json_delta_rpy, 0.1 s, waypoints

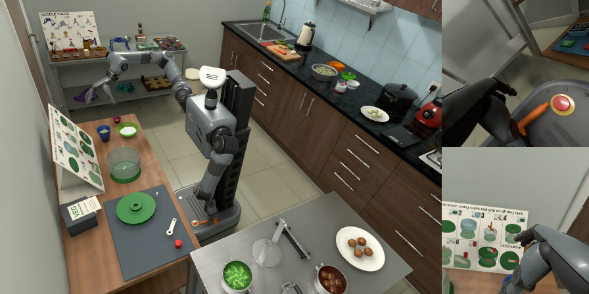R 529 -277 1055, 16 46 -87, 95 -32 1, 96, tips 17 -13 122, 29 106 123, 6 107 125, -18 107 121. L 63 146 306, -1 0 -100, -18 -98 1, 68, tips 17 12 122, 29 -102 125, 6 -44 75, -13 -40 67. Base. Camera 697 1022 1892, -45 -60 -66, -86 50 12

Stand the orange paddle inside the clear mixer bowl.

{"right": {"position": {"x": 0.1, "y": -0.7, "z": -0.2}, "rotation": {"roll": 0.3, "pitch": -0.1, "yaw": -0.1}}, "left": {"position": {"x": -3.0, "y": 2.3, "z": -4.7}, "rotation": {"roll": 0.2, "pitch": -0.3, "yaw": 0.5}, "grip": 0.53, "thumb": {"thumb_x": 0.0, "thumb_y": -13.7, "thumb_z": 0.6}, "index": {"index_x": -1.1, "index_y": 12.2, "index_z": -0.3}, "middle": {"middle_x": 0.0, "middle_y": 0.1, "middle_z": 0.3}, "ring": {"ring_x": -0.1, "ring_y": 0.0, "ring_z": -0.5}}}
